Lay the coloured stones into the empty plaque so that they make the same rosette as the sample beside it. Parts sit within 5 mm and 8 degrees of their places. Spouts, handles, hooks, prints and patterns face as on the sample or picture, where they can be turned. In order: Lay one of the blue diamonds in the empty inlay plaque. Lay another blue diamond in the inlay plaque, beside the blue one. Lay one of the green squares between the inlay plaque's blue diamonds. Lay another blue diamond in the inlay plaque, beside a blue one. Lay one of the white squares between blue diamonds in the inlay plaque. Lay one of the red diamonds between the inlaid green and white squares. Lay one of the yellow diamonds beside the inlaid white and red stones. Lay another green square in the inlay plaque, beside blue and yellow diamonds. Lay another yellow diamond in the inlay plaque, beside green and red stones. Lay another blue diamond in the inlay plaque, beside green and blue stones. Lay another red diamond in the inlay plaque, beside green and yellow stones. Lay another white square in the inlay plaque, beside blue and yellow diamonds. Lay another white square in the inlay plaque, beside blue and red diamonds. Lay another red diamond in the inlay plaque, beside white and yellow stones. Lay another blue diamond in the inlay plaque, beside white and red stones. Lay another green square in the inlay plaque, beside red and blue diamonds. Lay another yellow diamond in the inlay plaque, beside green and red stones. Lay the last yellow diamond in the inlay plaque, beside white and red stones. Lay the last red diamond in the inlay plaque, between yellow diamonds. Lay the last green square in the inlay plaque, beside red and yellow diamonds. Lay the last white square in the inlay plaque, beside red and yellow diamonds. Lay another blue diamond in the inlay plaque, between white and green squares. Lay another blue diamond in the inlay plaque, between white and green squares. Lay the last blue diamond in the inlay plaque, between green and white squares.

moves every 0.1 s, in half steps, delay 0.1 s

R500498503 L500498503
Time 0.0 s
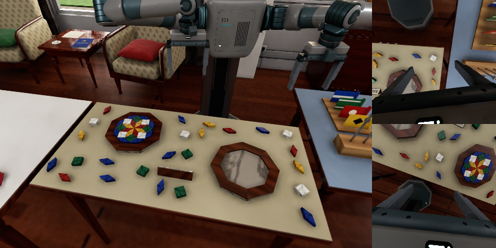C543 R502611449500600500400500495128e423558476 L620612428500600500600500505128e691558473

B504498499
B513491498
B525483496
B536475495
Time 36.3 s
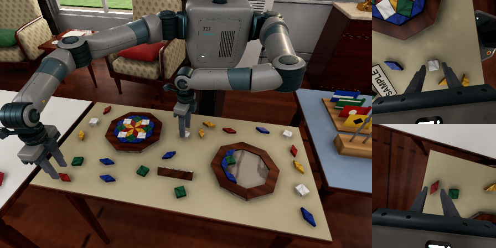C543 R388661359500600500506500600040e395585444 L500666418500600500535500594051e584584406

L502518501
hold
hold
L502500501
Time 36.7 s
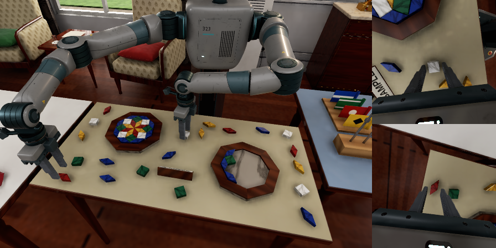C543 R388661359500600500506500600040e395584444 L500669418500600500535500594051e583586407

L502500501500502500460
L502498501500502500460
L502498504500500500460
L502498504500500500490
L503494502500500500490
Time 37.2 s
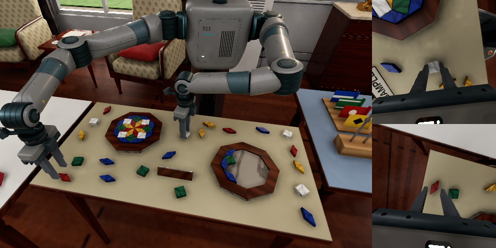C543 R388661359500600500506500600040e395585444 L500669418500600500535500594034e583587407

L503474500500498500490
L505454496500492500500
L513442489500480500500
L521446481500466500500
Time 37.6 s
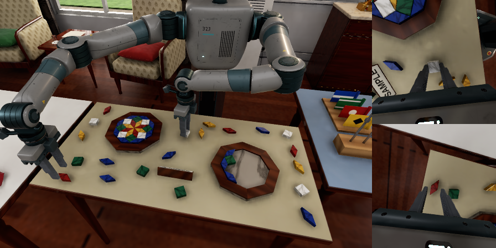C543 R388661359500600500506500600040e395585444 L501665417500600500533500594034e584585406

L536456467500458500500
L547466452500452500500
L557474442500450500500
L564480435500448500500
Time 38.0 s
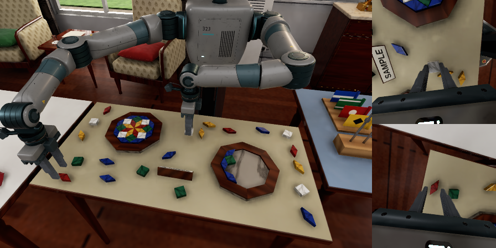C543 R388661359500600500506500600040e395585444 L506659412500600500511500599034e589580406

L565486434500448500500
L567492432500448500500
L567496432498450499500
R502498504 L567498432498450499500
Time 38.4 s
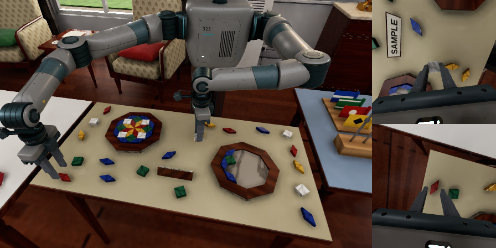C543 R388661359500600500506500600040e395585444 L516657401500600501482499598034e600579406

L567498432498450499500
L568498431498448499500
L568498431498448499500
R503496502 L568498431499448502500
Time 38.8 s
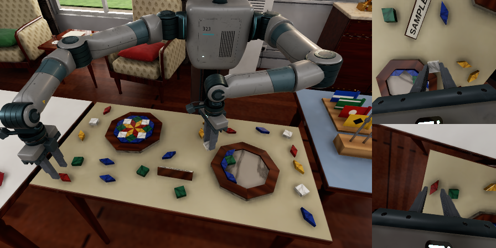C543 R388661359500600500506500600040e395585444 L527657389500600500455500589034e609579406

L567498432499450502500
L567500432499450502500
L565502434498450499500
L563508437498448499500
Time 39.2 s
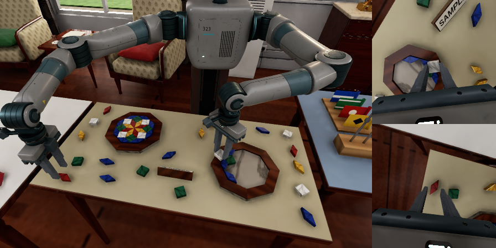C543 R388661359500600500506500600040e395585444 L537657378500600500432500573034e616579407

L554512446498450499500
L546516454500456500500
L531512471500470500500
hold
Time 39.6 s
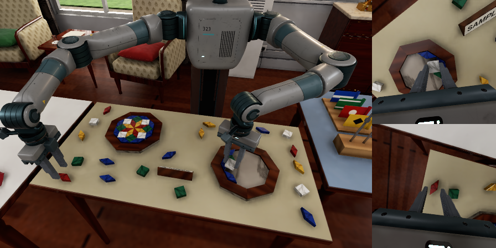C543 R388661359500600500506500600040e395585444 L546659369500600500415500553034e621581408

hold
hold
hold
R503510502 L502508501500498500500
R503524502 L500518503
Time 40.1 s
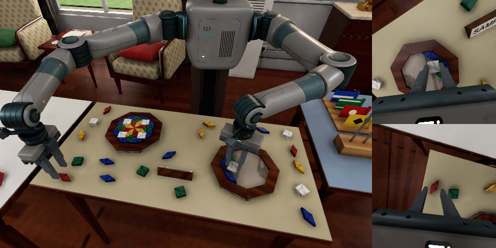C543 R388661359500600500506500600040e395585444 L547660368500600500413500549034e622581408

R502534504 L499522502
R502534504 L496520502
R502528504498500499500 L493514503
R502522504 L489510505
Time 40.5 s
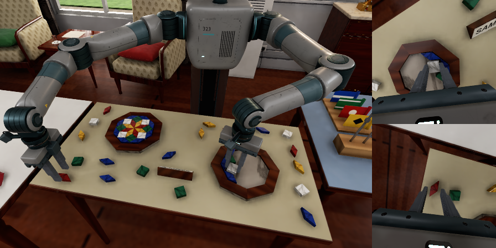C543 R388666359500600500506500600040e395587444 L547663368500600500412500548034e621583408

R502514501 L490504503
R502508501 L493502503
R502504501
hold
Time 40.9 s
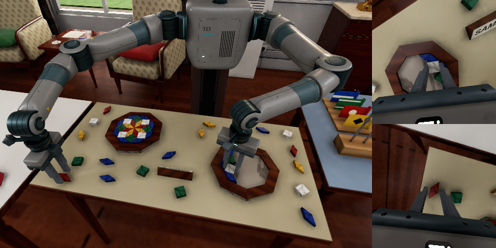C543 R388669359500600500506500600040e395588444 L545665368500600500412500548034e619584408

hold
R502496504500500500460 L500498503499500502510
L502498501499500502507
hold
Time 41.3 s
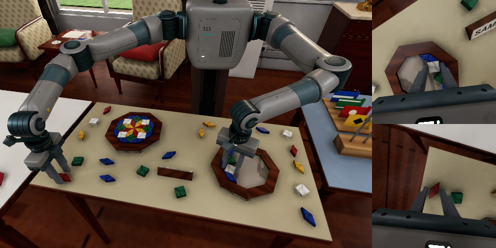C543 R388670359500600500506500600040e395589444 L545665368500600500412500548044e619584408

L503498502500500500500
R503492502 L503496502e496494499
R506474502 L503484502500504500500
R510452503 L505470504500508500500
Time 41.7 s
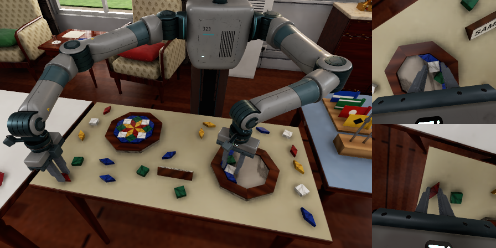C543 R388669359501600500506500600023e395589444 L545665368500600500412500548041e620584408

R526442504500498500500 L512464504500518500500
R550442506500494500500 L523468506500530500500
R580454509500492500500 L535474506500538500500
R606464510500492500500 L545480506500544500500
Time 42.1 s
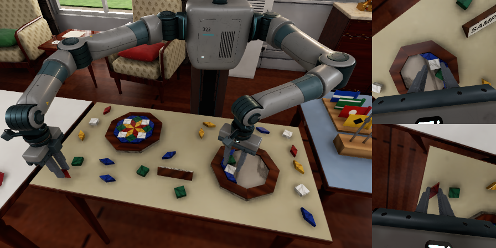C543 R391662359500600500505500600023e394586445 L546660368500600500417500555041e621581408

R628472511500492500500e507486490 L554486507500546500500
R641478513500492500500e513486482 L560492509500548500500
R647484515500492500500 L563496509500548500500
R650492515501492498500 L563498509500546500500
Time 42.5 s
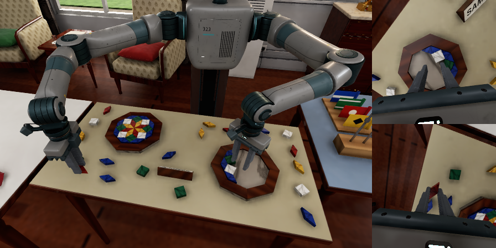C543 R409658361500600499501501600023e394583445 L554658369500600500433500574041e628579410

R650496515501492498500 L563498509500546500500
R650498515501492498500 L563498509500546500500
R651498516501492498500 L565498510500548500500
R651496516501492498500 L566498508500548500500
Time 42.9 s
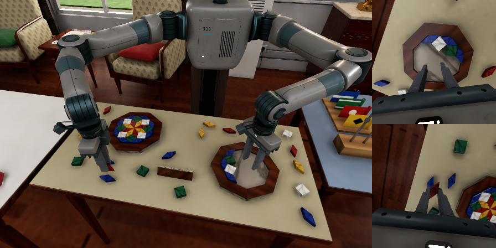C543 R433657363500600500496500600023e398582441 L563658370500600500454500589041e637579413

R651496516500490500500e554496446 L566498508500546500500
R650496515500490500500 L566500508500546500500
R650496515500490500500 L565500510500546500500
R650498515501492498500 L565500510500548500500
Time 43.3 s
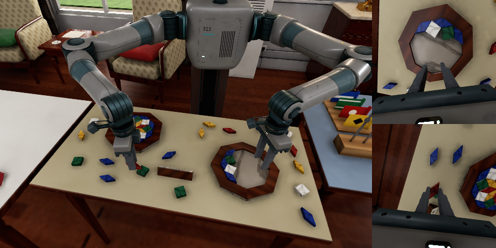C543 R457657365500600500491500600023e405582433 L574658371500600500479500598041e646579417

R650498515501492498500 L563498509500548500500
R650498515500492500500 L563498509500548500500
R650498515498492499500 L563498509500546500500
R650496515498492499500 L563498509500546500500
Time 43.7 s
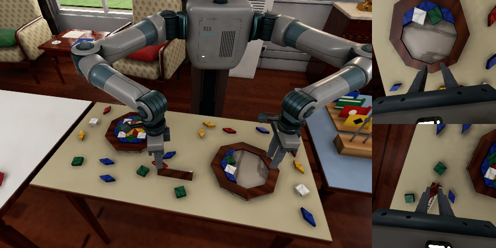C543 R481657367500600500487500599023e417582423 L584658373500600500506500600041e654580421

R650496515498492499500e603498444 L563498509500546500500
R648496514500492500500 L563498509500546500500e538496525
R648498514500492500500e615502450 L563498509500548500500
R648498514500492500500e619508455 L563496509500548500500
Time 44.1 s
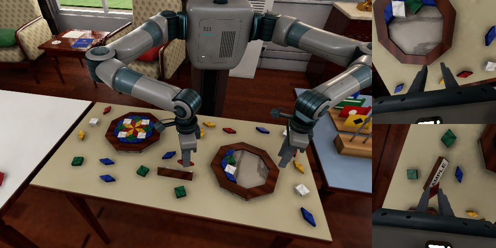C543 R505657369500600500482500598023e433582414 L594658374499600500531500595041e661580426

R649500516500492497500e624510459 L562500510498548499500
R648498514498490499500e623506466 L560498509498546499500e533500526
R645502514498492499500 L560502509498546499500e531500525
R638508514498492499500 L559506508501546498500
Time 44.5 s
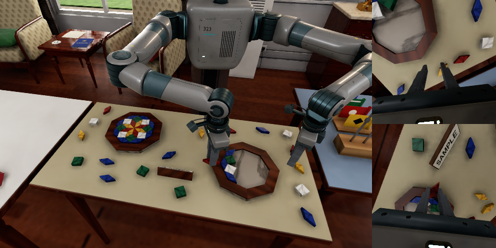C543 R529657371500600500478500598023e452582408 L604658375499600500555501583041e668580432

R619514513498492499500 L551512508501544498500
R596516510498492499500 L540516507500540500500
R561512507 L524512505500528500500
hold
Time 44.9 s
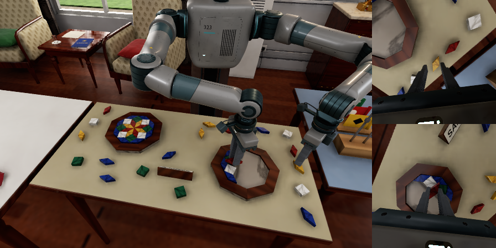C543 R549659373499600500473500596023e471583405 L613660376500600500574500567041e672580436

R510500503
hold
hold
hold
